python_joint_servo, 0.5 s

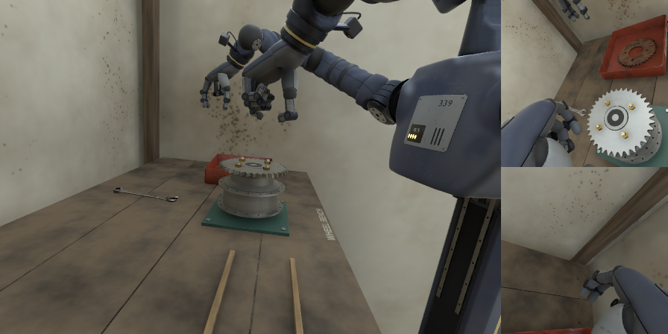R joints 132 49 -123 96 80 -80 79, 595 -337 241, 0 0 -100, 80 -60 0, 61, tips 15 9 124, 24 84 125, 6 85 125, -10 40 66, -21 39 59. L joints 109 41 -90 111 96 -61 20, 485 47 218, 0 0 -100, -59 81 0, 25, tips 16 -19 106, 16 -75 108, 6 -43 74, -10 -40 66, -21 -39 59. Torso joints 640. Base. Camera 572 515 246, -12 -96 -23, -99 11 8
right.servo_j([2.297, 0.860, -2.140, 1.667, 1.388, -1.400, 1.377])
right.gripper.move(0.061)
right.move_thumb(0.015, 0.009, 0.124)
right.move_index(0.024, 0.084, 0.125)
right.move_middle(0.006, 0.085, 0.125)
right.move_ring(-0.010, 0.040, 0.066)
right.move_little(-0.021, 0.039, 0.059)
left.servo_j([1.894, 0.713, -1.569, 1.941, 1.672, -1.064, 0.342])
left.gripper.move(0.025)
left.move_thumb(0.016, -0.019, 0.106)
left.move_index(0.016, -0.075, 0.108)
left.move_middle(0.006, -0.043, 0.074)
left.move_ring(-0.010, -0.040, 0.066)
left.move_little(-0.021, -0.039, 0.059)
torso.move(0.640)
base.move(0.000, 0.000, 0.000)

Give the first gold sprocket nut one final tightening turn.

finish()
